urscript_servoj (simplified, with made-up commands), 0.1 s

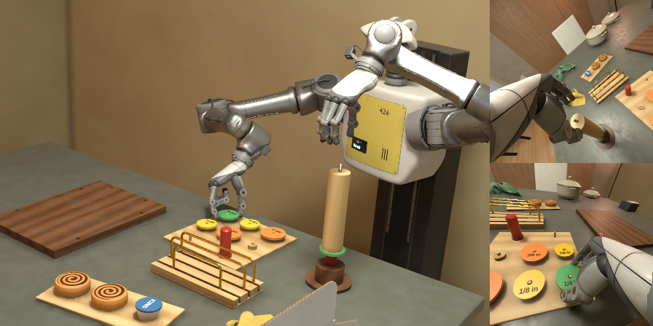R joints 62 47 -52 112 -138 80 -83, 622 -57 27, 13 41 -90, 95 -31 0, 33, tips 13 15 134, 16 82 135, 7 47 72, -11 45 63. L joints 93 81 -53 115 85 -93 63, 606 312 358, 1 -1 -100, -99 -12 -1, 62, tips 12 -12 134, 25 -90 136, 7 -90 135, -11 -90 131. Torso joints 519. Base. Camera 1722 1374 822, -59 -73 -34, -79 61 5
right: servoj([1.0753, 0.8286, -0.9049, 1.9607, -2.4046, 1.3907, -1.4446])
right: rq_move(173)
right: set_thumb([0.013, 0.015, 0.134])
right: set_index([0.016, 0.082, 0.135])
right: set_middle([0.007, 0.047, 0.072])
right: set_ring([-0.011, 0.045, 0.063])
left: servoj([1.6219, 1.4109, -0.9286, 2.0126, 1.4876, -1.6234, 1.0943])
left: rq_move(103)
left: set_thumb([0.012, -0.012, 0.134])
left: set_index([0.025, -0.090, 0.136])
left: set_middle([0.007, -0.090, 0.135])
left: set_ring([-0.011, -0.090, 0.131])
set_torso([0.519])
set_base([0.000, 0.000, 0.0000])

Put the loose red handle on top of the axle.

right: servoj([1.1030, 0.8365, -0.8902, 1.9643, -2.3714, 1.4117, -1.4491])
right: rq_move(210)
right: set_thumb([0.014, 0.029, 0.133])
right: set_index([0.017, 0.068, 0.133])
right: set_middle([0.007, 0.047, 0.069])
right: set_ring([-0.011, 0.045, 0.061])
left: servoj([1.6201, 1.4092, -0.9296, 2.0130, 1.4851, -1.6218, 1.0958])
left: set_thumb([0.013, -0.012, 0.134])
left: set_middle([0.007, -0.089, 0.135])
set_base([0.000, 0.000, -0.0003])
